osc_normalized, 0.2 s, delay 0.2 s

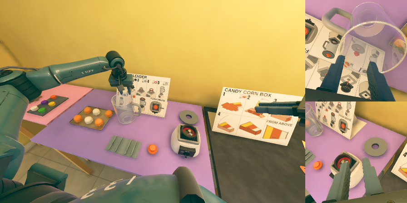R 436 -261 378, 53 61 -59, 76 -65 1, 21. L 543 301 266, 28 9 -96, -27 96 1, 37. Base. Head 15 40. Camera 111 22 606, 74 20 -64, 26 -97 0

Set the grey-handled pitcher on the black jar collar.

[0.000, 0.000, 0.000, 0.000, 0.000, 0.000, 0.62, 0.010, 0.047, -0.039, -0.036, 0.106, 0.006, 0.32, 0.000, 0.000, 0.000, 0.000, 0.000]
